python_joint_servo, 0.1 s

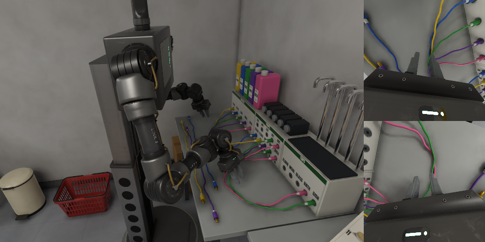R joints 12 26 -55 114 21 -92 77, 433 -186 83, 41 -12 -91, -61 -77 -18, 26. L joints -26 8 18 132 -34 -87 90, 294 387 101, 32 28 -91, 89 -42 18, 26. Torso joints 928. Base. Camera 292 -913 745, -11 88 -46, 99 9 -6
right.servo_j([0.211, 0.454, -0.964, 1.990, 0.370, -1.600, 1.336])
right.gripper.move(0.026)
left.servo_j([-0.452, 0.131, 0.314, 2.309, -0.592, -1.517, 1.579])
left.gripper.move(0.026)
torso.move(0.928)
base.move(0.000, 0.000, 0.000)

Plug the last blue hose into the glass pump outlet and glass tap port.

right.servo_j([0.339, 0.499, -1.237, 2.015, 0.385, -1.705, 1.727])
left.servo_j([-0.533, 0.085, 0.454, 2.287, -0.499, -1.448, 1.532])
